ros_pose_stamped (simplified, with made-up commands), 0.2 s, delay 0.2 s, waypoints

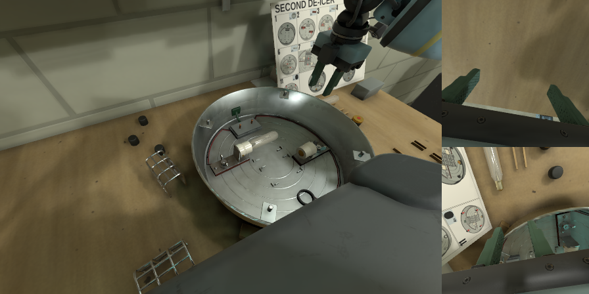R 472 -473 123, 1 1 -100, -100 -2 -1, 40. L 342 412 149, 0 -1 -100, 0 -100 1, 110. Base. Head -26 52. Camera 193 -33 413, 56 -27 -78, -43 -90 0
right_pose: {position: {x: 0.4719, y: -0.4729, z: 0.1235}, orientation: {x: -0.715, y: 0.699, z: -0.001, w: 0.006}}
right_gripper: {position: 0.0400}
left_pose: {position: {x: 0.3422, y: 0.4118, z: 0.1492}, orientation: {x: 1.000, y: 0.001, z: 0.000, w: 0.006}}
left_gripper: {position: 0.1100}
base: {forward: 0.0000, left: 0.0000, turn_left: 0.000}
head: {pan: -0.449, tilt: 0.902}

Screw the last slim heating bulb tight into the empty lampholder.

right_pose: {position: {x: 0.4917, y: -0.5570, z: 0.0766}, orientation: {x: -0.727, y: 0.687, z: -0.004, w: 0.005}}
left_pose: {position: {x: 0.3422, y: 0.4118, z: 0.1490}, orientation: {x: 1.000, y: 0.000, z: 0.000, w: 0.000}}
base: {forward: -0.0001, left: -0.0001, turn_left: 0.000}
head: {pan: -0.447, tilt: 0.902}
